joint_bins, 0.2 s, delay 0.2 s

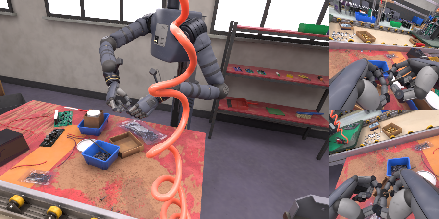R joints 67 -6 -93 68 -102 35 -115, 442 292 932, -53 55 -64, 84 47 -27, 9, tips 17 31 106, 17 65 107, 6 44 69, -10 41 61, -21 40 55. L joints -27 23 13 129 24 -42 69, 443 297 922, 55 -57 -61, -72 -69 0, 0, tips 18 -38 106, 19 -51 108, 6 -45 64, -10 -42 58, -21 -41 52. Torso joints 753. Camera 733 1003 1330, -50 -73 -45, -84 53 8

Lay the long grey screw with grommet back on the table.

128 128 128 128 128 128 128 30 128 125 129 128 131 128 128 128 128 128 128 128 128 128 128 128 128 128 128 128 128 128 0 128 128 128 128 128 128 128 128 128 128 128 128 128 128 128 128
